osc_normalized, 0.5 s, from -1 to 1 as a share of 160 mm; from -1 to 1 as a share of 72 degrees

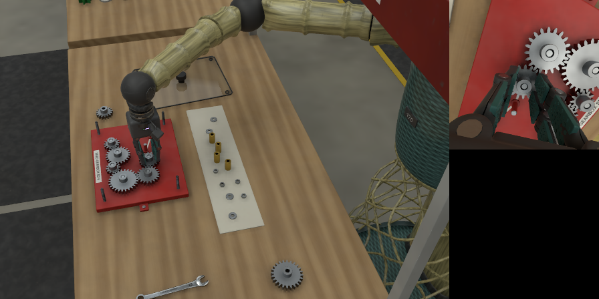R 886 -164 56, -1 1 -100, 99 14 -1, 28. Base. Camera 904 879 1090, -16 -69 -71, -98 22 0

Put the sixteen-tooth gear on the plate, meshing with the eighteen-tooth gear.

[0.178, -0.415, 0.124, 0.000, 0.000, 0.000, 0.37, 0.000, 0.000, 0.000]
